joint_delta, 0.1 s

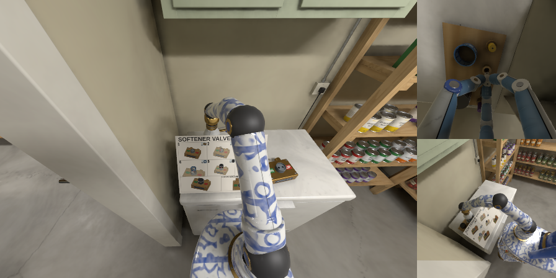R joints -11 39 2 84 -2 57 -146, 576 117 75, -1 -1 -100, -94 34 1, 9, tips 0 -10 146, 11 7 146, -11 7 146. Torso joints 527. Base. Camera 21 149 703, 70 -2 -71, -3 -100 0

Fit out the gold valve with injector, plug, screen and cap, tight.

R527487496489504524496491t500508495i490494494m511494494 B500500500
